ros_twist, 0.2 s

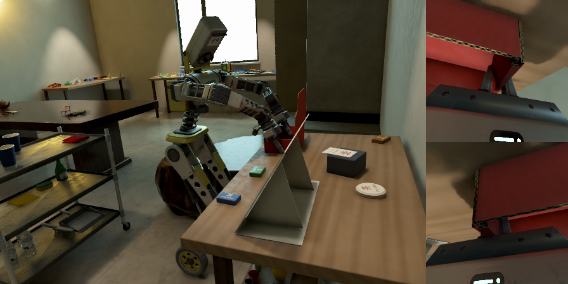R 514 -108 20, 49 1 -87, -3 100 0, 9. L 506 123 40, 50 -1 -87, -4 100 -4, 18. Base. Camera 872 -1548 537, -43 85 -30, 90 43 -8

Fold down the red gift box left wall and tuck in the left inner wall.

right_twist: {linear: {x: 0.000, y: 0.000, z: 0.000}, angular: {x: 0.00, y: 0.00, z: 0.00}}
right_gripper: {position: 0.008}
left_twist: {linear: {x: 0.000, y: 0.003, z: 0.011}, angular: {x: 0.00, y: 0.00, z: 0.00}}
left_gripper: {position: 0.009}
cmd_vel: {linear: {x: 0.000, y: 0.000}, angular: {z: 0.00}}
